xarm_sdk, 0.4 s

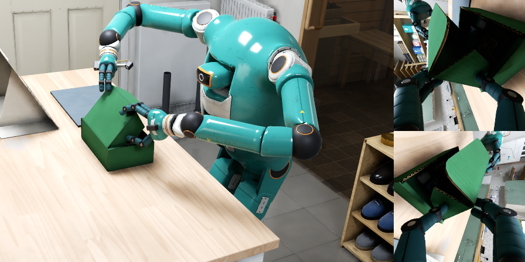R 480 -105 156, 36 80 -48, 25 42 87, 43, tips 0 -31 146, 12 30 147, -12 29 147. L 490 102 139, 45 -84 -31, -5 32 -95, 63, tips 0 40 146, 12 -40 147, -12 -39 147. Base. Camera 1115 1517 900, -47 -77 -44, -87 49 7
right.set_servo_cartesian([480.4, -104.6, 155.5, 119.0, -3.0, 153.9])
right.set_gripper_position(293)
right.move_thumb(0.0, -31.0, 146.0)
right.move_index(11.5, 29.7, 146.7)
right.move_middle(-11.5, 29.3, 146.5)
left.set_servo_cartesian([489.5, 102.1, 139.0, -108.1, 6.0, -154.0])
left.set_gripper_position(421)
left.move_thumb(0.0, 40.3, 145.8)
left.move_index(11.5, -39.8, 146.7)
left.move_middle(-11.5, -38.9, 146.7)
base.move(0.0, 0.0, 0.0)

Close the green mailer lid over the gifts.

right.set_servo_cartesian([474.0, -104.7, 149.6, 117.7, 0.0, 154.0])
right.set_gripper_position(280)
right.move_thumb(0.0, -30.9, 145.3)
right.move_index(11.5, 28.0, 145.9)
right.move_middle(-11.5, 29.3, 146.7)
left.set_servo_cartesian([485.2, 102.8, 133.5, -106.5, 9.4, -154.1])
left.set_gripper_position(412)
left.move_thumb(0.0, 40.5, 145.4)
left.move_index(11.5, -37.2, 146.6)
left.move_middle(-11.5, -39.3, 146.2)
base.move(0.0, -0.1, 0.0)
